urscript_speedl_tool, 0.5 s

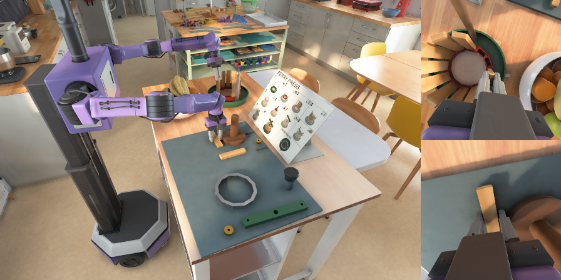R 16 751 929, 0 100 0, 93 0 37, 35. L 41 618 1332, 17 93 -34, -89 0 -45, 11. Base. Camera 1674, -1 64 77, 100 1 0

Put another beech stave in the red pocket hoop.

speedl(in_tool([0.000, 0.000, 0.001, 0.00, 0.00, 0.00]), a=5) # right
rq_move(255) # right
speedl(in_tool([0.000, 0.000, 0.000, 0.00, 0.00, 0.00]), a=5) # left
rq_move(255) # left
set_base([0.000, 0.000, 0.000])
